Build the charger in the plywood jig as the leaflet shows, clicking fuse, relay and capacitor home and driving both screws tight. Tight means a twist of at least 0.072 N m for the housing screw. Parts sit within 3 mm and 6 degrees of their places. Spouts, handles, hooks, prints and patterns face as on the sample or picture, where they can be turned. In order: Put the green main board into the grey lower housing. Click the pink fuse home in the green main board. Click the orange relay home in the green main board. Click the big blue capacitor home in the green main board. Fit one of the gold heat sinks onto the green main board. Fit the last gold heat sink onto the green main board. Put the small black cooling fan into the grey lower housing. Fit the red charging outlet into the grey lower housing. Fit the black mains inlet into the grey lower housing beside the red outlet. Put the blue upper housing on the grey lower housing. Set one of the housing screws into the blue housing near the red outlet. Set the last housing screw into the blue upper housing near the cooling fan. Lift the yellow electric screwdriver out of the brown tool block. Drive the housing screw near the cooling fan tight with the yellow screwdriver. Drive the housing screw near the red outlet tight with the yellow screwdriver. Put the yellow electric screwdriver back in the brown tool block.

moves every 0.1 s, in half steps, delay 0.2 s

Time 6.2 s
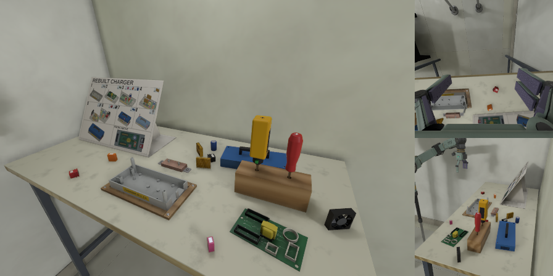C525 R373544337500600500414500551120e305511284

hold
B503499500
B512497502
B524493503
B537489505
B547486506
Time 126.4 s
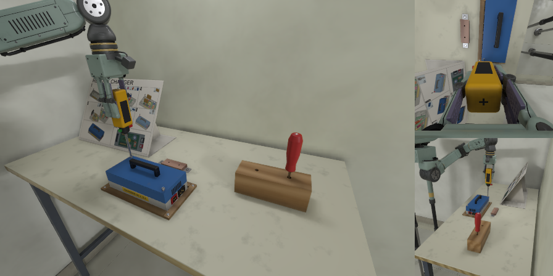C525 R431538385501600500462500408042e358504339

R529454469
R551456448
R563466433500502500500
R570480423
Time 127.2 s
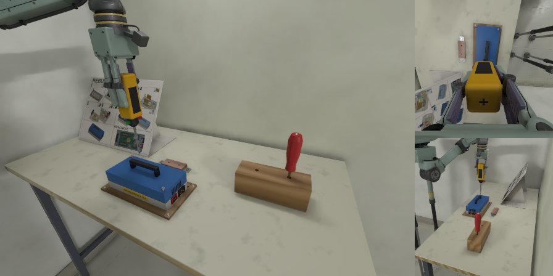C525 R448526367500600500460500408042e366493340

R563524431e543508535
R551522443e544516537
R537516456e538518533
R522510476497502499500
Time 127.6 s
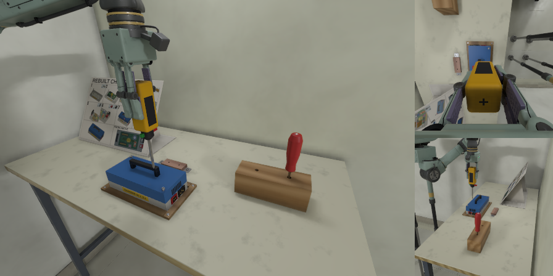C525 R463530349500600501456501410042e377493348

R509502491
R501498497500500500500
hold
hold
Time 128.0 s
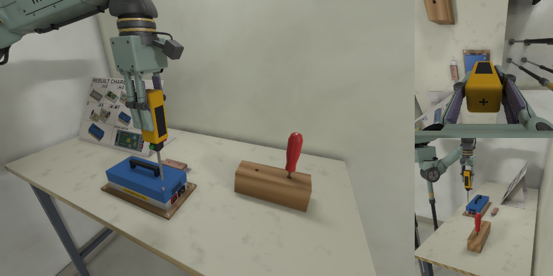C525 R467532345500600500455500411042e380495350

hold
R499512498
R498524496500502500500
R498526496
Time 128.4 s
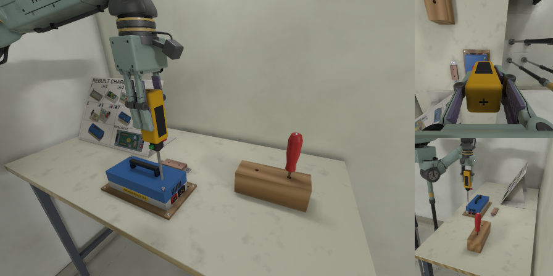C525 R467531345500600500455500411042e380494350

R499520498
R499514498
R500512500
R500510500
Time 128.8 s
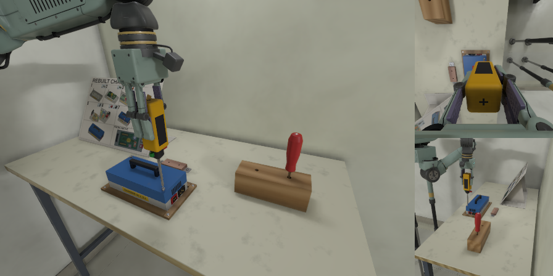C525 R467537344500600500455500411042e379497351

R500514500
hold
hold
R501516502
